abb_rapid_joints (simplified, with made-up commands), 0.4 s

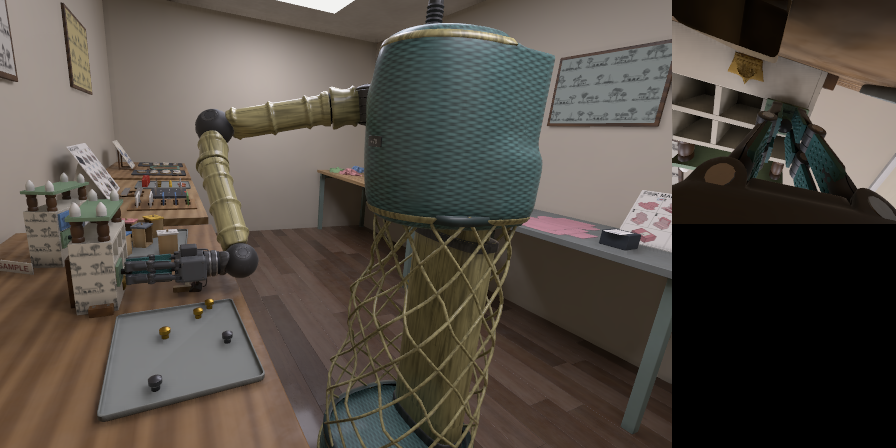R joints 80 22 48 105 -21 96 130, 775 -41 75, 100 -3 0, 3 100 0, 15. Torso joints 804. Base. Camera 719 800 394, -45 -86 -25, -89 45 6
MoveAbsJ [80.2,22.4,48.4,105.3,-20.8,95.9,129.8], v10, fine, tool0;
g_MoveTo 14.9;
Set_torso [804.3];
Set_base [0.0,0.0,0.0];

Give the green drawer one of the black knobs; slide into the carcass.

MoveAbsJ [80.4,22.6,48.2,105.3,-21.1,95.3,130.0], v10, fine, tool0;
g_MoveTo 35.9;
Set_base [0.1,0.0,0.0];
